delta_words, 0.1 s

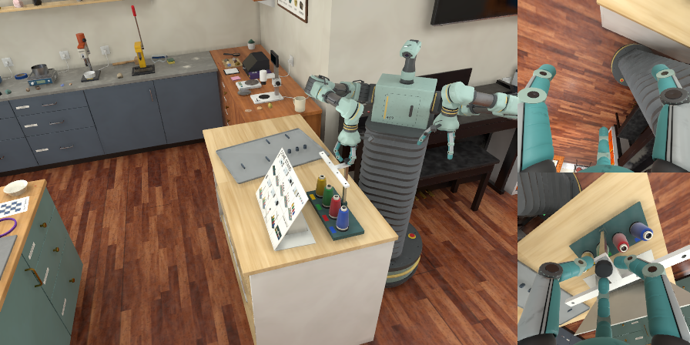R 345 925 1400, 0 100 0, -72 0 -69, 35, tips 0 -26 146, 22 13 146, -22 13 146. L 724 855 1362, 0 100 0, -90 0 43, 142, tips 0 82 147, 71 -41 147, -71 -41 147. Base. Camera 1232, -3 57 82, 100 5 0

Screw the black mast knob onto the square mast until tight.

R right 0 ccw 15 close 1t500500500i500500500m500500500 L right 0 B500500500
